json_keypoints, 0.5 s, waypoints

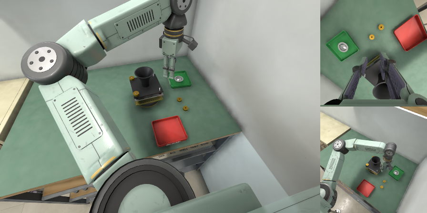R 660 -185 179, 0 0 -100, -79 62 0, 33. Base. Head -15 52. Camera 229 -20 520, 60 -16 -79, -26 -96 0
{"arm": {"points": [660.3, -184.4, 299.0, 680.9, -201.0, 179.0, 639.1, -168.3, 179.1]}, "base": [0.0, 0.0, 0.000], "head": [-0.266, 0.905]}

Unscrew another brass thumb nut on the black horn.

{"arm": {"points": [711.0, -89.0, 362.2, 716.8, -114.6, 242.1, 704.7, -62.9, 242.3]}, "base": [-0.1, 0.0, 0.000]}
